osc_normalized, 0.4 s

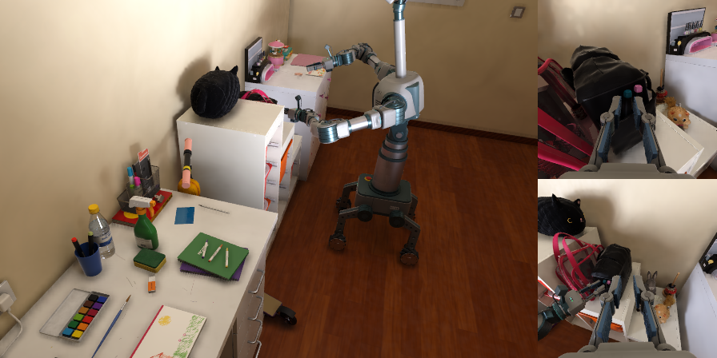R 557 -145 286, 92 25 -29, 26 -96 0, 19. L 677 23 82, 88 -47 -11, -48 -85 -20, 19. Base. Camera 260 2059 1053, 18 -80 -58, -97 -25 4

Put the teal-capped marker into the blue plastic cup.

[0.000, 0.000, 0.000, 0.000, 0.000, 0.000, 0.60, 0.068, -0.037, -0.008, 0.000, 0.000, 0.000, 0.60, 0.000, 0.000, 0.000]
